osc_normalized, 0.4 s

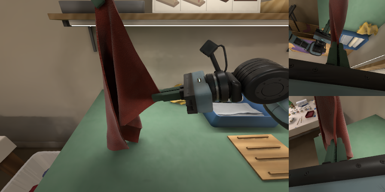R 481 -35 270, 28 89 -36, 96 -28 5, 3. L 510 90 476, 4 -54 -84, 100 0 4, 3. Base. Head 0 33. Camera 233 0 431, 84 0 -54, 0 -100 0

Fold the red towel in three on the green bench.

[0.096, -0.140, 0.112, -0.211, -0.031, 0.093, 0.99, 0.066, 0.020, -0.018, -0.010, -0.082, 0.002, 0.92, 0.000, 0.000, 0.000, 0.000, 0.000]
